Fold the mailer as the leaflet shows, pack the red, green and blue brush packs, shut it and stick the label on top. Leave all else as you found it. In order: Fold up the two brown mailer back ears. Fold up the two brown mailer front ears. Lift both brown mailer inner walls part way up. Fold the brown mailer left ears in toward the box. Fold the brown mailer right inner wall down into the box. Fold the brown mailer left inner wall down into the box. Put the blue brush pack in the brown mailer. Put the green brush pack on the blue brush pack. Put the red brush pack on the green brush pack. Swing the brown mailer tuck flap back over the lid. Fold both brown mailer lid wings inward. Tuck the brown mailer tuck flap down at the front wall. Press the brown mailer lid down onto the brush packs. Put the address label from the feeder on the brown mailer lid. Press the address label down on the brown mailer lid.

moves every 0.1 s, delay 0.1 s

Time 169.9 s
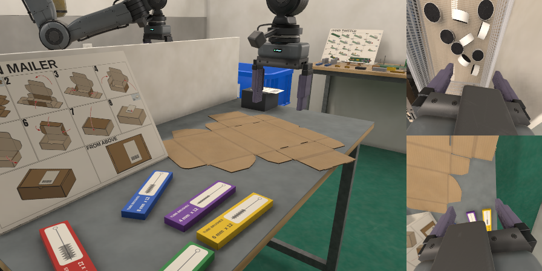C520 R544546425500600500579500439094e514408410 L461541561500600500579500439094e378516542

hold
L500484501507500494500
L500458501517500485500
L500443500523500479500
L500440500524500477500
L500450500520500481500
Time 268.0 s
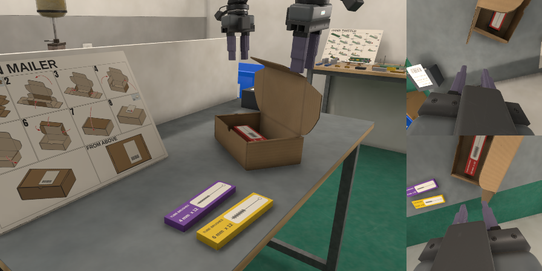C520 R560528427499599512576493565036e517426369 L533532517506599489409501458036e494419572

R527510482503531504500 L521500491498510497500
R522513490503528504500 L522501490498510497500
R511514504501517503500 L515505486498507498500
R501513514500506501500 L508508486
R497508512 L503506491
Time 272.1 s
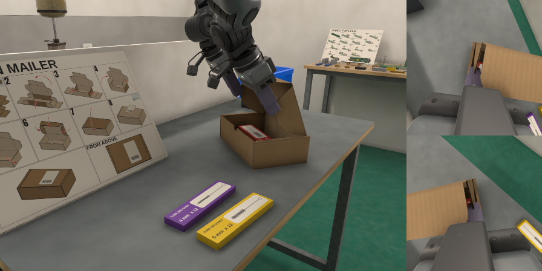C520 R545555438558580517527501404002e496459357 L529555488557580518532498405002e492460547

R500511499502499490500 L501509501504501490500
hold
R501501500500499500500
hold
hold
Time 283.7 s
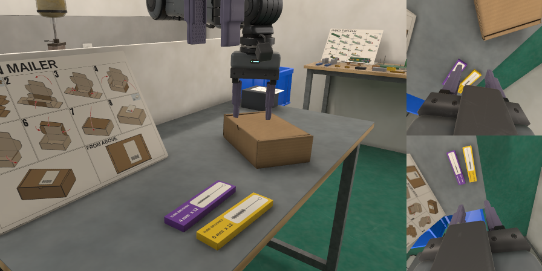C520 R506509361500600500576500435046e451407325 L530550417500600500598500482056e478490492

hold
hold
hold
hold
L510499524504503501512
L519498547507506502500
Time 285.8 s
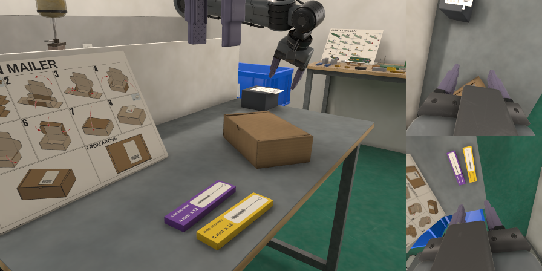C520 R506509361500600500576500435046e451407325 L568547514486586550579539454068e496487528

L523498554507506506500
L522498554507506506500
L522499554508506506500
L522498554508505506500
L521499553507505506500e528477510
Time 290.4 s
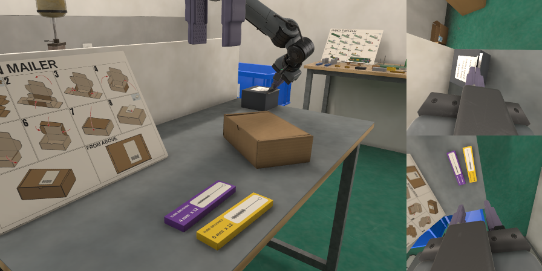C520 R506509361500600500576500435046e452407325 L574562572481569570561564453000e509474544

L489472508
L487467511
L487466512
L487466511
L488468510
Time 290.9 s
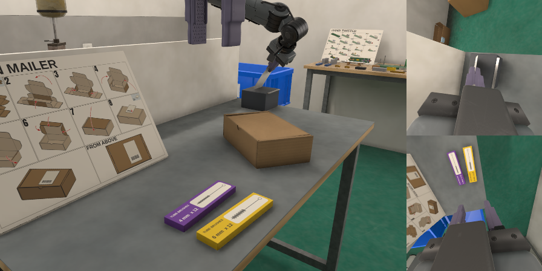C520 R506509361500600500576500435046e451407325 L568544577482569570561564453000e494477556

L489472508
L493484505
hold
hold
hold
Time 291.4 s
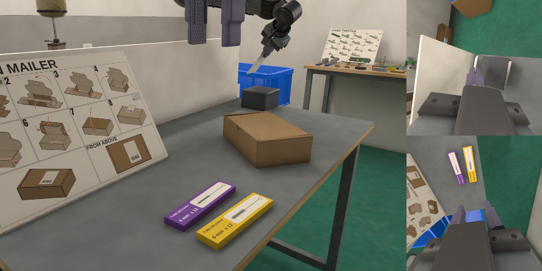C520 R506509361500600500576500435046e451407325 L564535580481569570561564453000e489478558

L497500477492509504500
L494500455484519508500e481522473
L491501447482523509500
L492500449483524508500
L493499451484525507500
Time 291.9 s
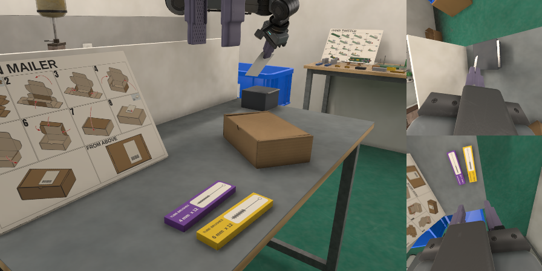C520 R506509361500600500576500435046e452407325 L561535561491582557536555425000e480488544

L493500450485525505500
L493500449486526504500
L492500449486527503500
L493500449487527501500
L493500450488527499500e482505465
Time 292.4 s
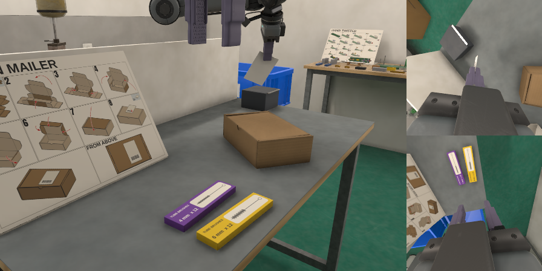C520 R506509361500600500576500435046e452407325 L557534533507595531488532406000e469494523

L493500450489528497500e482503468
L492500450490528496500e483501475
L492500450491528495500e483500485
L493500449492528493500e485500499
L494500450493528491500e490500526
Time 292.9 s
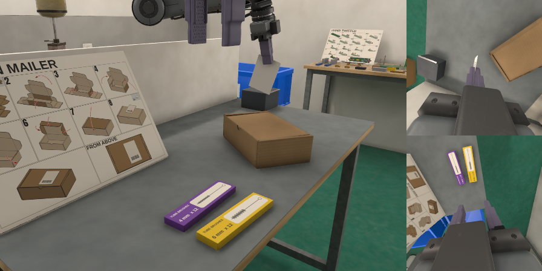C520 R506509361500600500576500435046e452407325 L553534505525597504441518421000e460495513

L495499451494528490500e497496558
L493500450494527489500e503488577
L492502449495527487500e513481579
L495508451495526486500e524477567
L500513458496523486500
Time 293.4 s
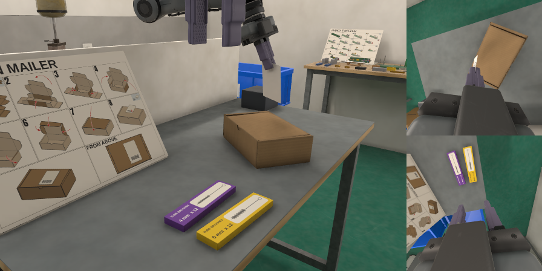C520 R506509361500600500576500435046e451407325 L550535476540589477413529459000e465488548

L506518479498513491500
L510520497499504496500
L508513502
hold
L501500501
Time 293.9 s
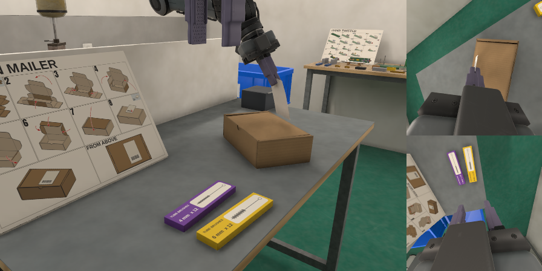C520 R506509361500600500576500435046e452406325 L553542468545583468411538473000e471485554

hold
hold
hold
hold
L501500500
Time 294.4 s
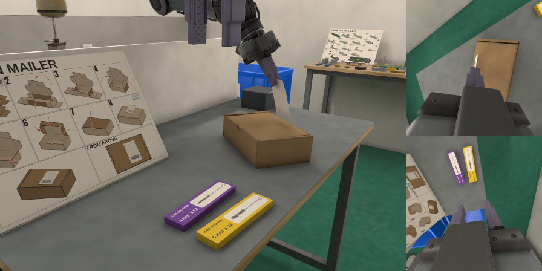C520 R506509361500600500576500435046e452406325 L553542468545583468411538473000e471485554

hold
hold
hold
L500510501
L500520501
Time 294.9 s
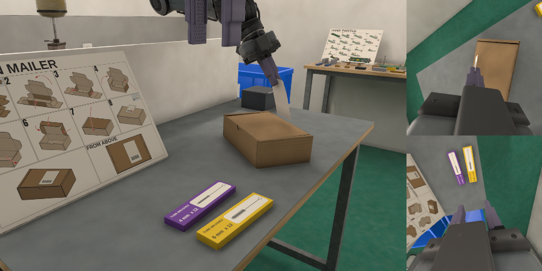C520 R506509361500600500576500435046e452406325 L553544468545583468411538473000e471485554

L495517498
L489509497
L484509495
L482511495
L481516494
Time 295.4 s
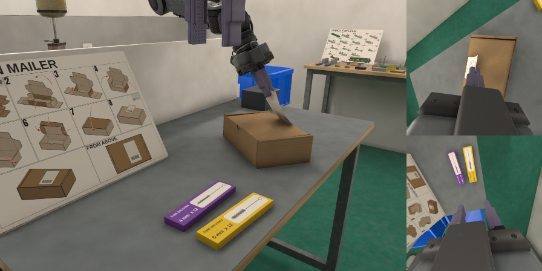C520 R506509361500600500576500435046e452406325 L547551466545583468411538473000e469485554

L481520494
L484521495
L488521497
L492518498
L495515498
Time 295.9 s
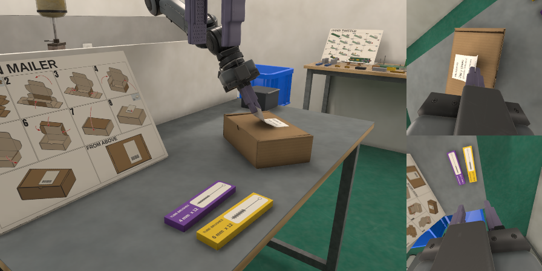C520 R506509361500600500576500435046e452406325 L539562464545583468411538473000e466486552

L497508499
hold
hold
hold
L500500500500500500516
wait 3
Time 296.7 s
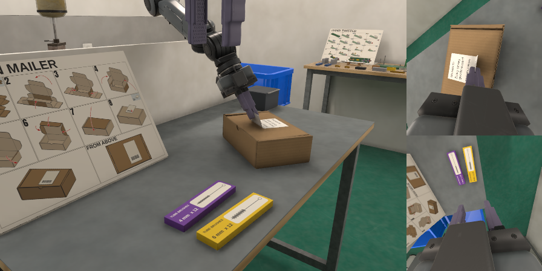C520 R506509361500600500576500435046e452406325 L538564464545583468412538473000e466486551

hold
hold
L500501500502500501500
L500502500511496504500
L501502500521491507500
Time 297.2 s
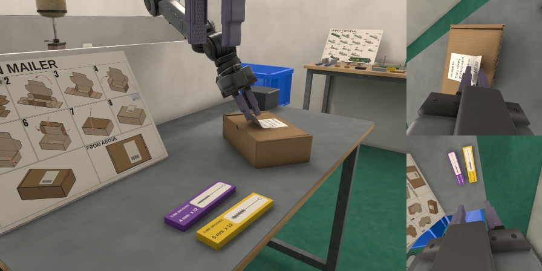C520 R506509361500600500576500435046e452406325 L538565464544585472411538474016e467488549

L500504498525489508500
L498505498525490507500
L493504499516493504500
L488503498
L484504498
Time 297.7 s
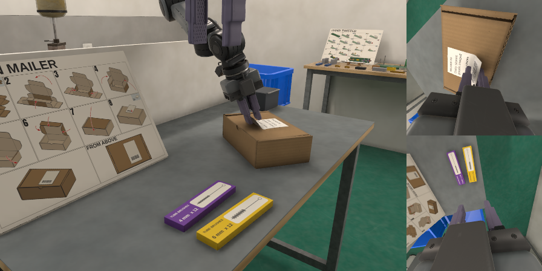C520 R507509361500600500576500435046e452406325 L537567463536593510411538473016e481490535

L487501496500500501484
L495495496498500507500
L501491499496500514500
L505496502495500517500
L508502504495500517500
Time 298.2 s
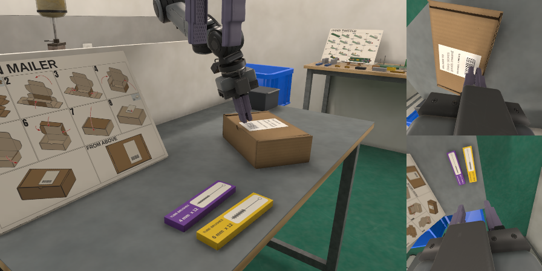C520 R506509361500600500576500435046e452406325 L533565462522597507407523472000e468494529

L510506504496500516500
L510509504497500513500
L506510502498500507500
L501510501
L500507501
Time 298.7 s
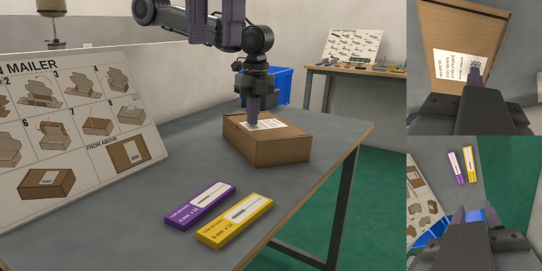C520 R506509361500600500576500435046e452406325 L537570463500600500404500471000e464495513

L501501501
L503496502
L508491503
L520492506
L529498508
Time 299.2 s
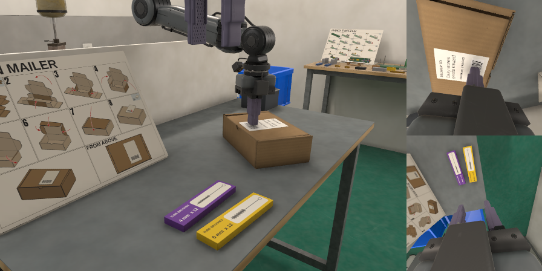C520 R506509361500600500576500435046e452407325 L539568464500600500404500471000e466495513

L521505506
L506509502
L498507500
L500501500
L502496500
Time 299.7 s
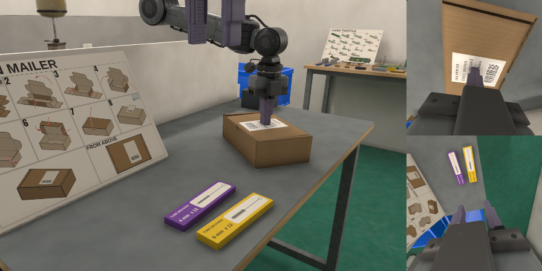C520 R506509361500600500576500435046e452406325 L546570466500600500404500471000e470494511

L506491502
L518492505
L528498508
L521505505
L506509502
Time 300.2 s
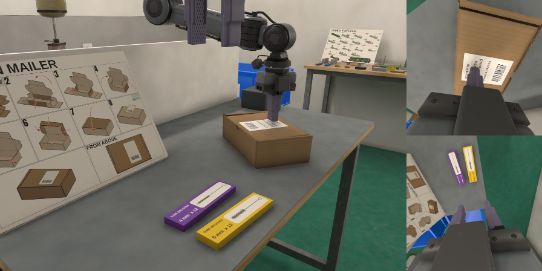C520 R506509361500600500576500435046e452406325 L555568469500600500404500471000e476494509

L498507501
L500501501
L502496501
L504491502
L503492501
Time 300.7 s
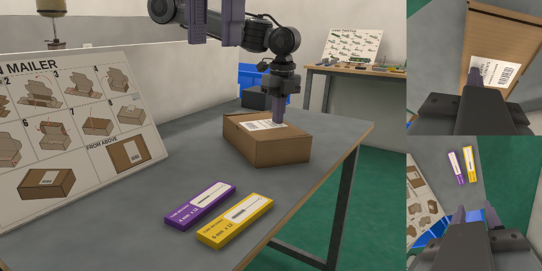C520 R506509361500600500576500435046e452407325 L556568469500600500404500471000e477493509

L501497500
hold
hold
L492482509
L482466519
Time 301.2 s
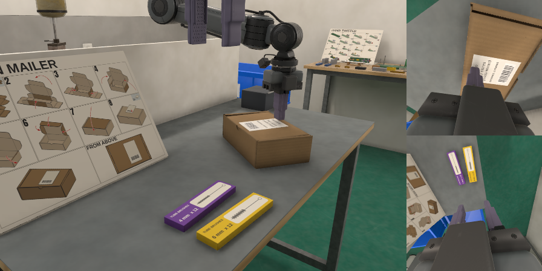C520 R506509361500600500576500435046e452406325 L556566470500600500404500471000e475494510

L474469527
L470476531500500500540
L468481533500500500540
L467484535500500501540
L467484535500500501540
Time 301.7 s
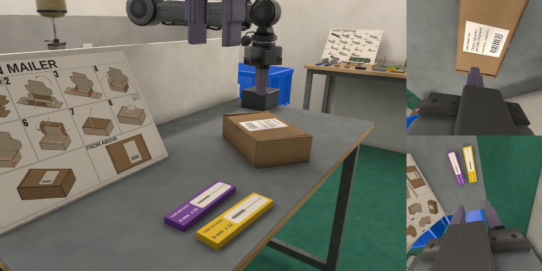C520 R506509361500600500576500435046e451406325 L541551486501600500404501471010e453494516

L469485533500500500528
L476489526
L484493517
L493496508
hold
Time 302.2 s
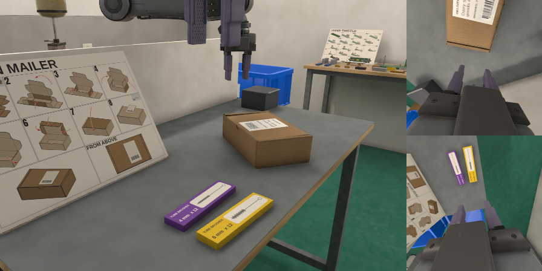C520 R506509361500600500576500435046e452406325 L528544500501600499404500471046e438492516

hold
hold
hold
hold
hold
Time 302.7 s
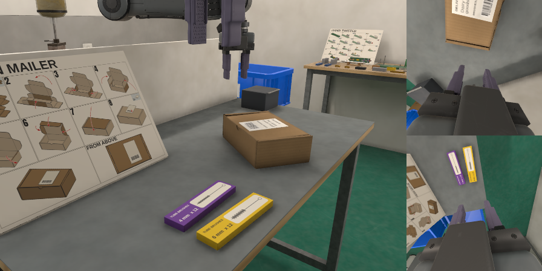C520 R506509361500600500576500435046e452406325 L528544500500600500404500471046e438492516

hold
hold
hold
hold
hold
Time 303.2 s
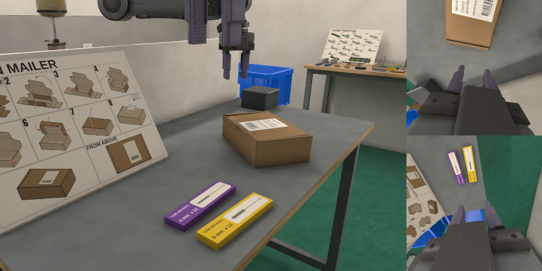C520 R506509361500600500576500435046e452406325 L528544500500600500404500471046e438492516

done
